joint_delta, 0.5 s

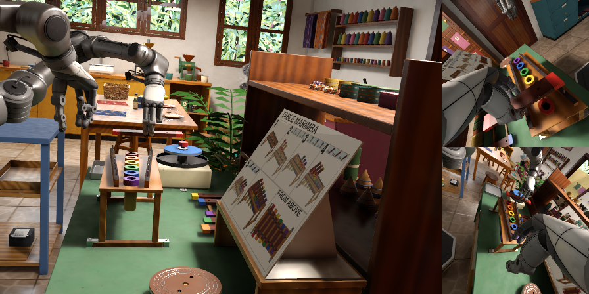R joints 113 51 -74 109 129 -56 -14, 504 58 336, -1 -1 -100, -8 100 -1, 50, tips 13 18 134, 25 84 135, 7 84 135, -11 44 71. L joints 60 126 -54 120 142 -59 -45, 414 482 257, 1 1 -100, -61 79 0, 31, tips 15 -28 134, 26 -75 135, 7 -75 135, -11 -47 60. Torso joints 602. Base. Camera 1225 -682 521, -42 88 -21, 89 44 9

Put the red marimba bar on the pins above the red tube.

R500499499499499500500499t499499500i500500500m500500500r500500500 L499564450590527562466485t501484496i499509498m500508497r500500500 B500500500
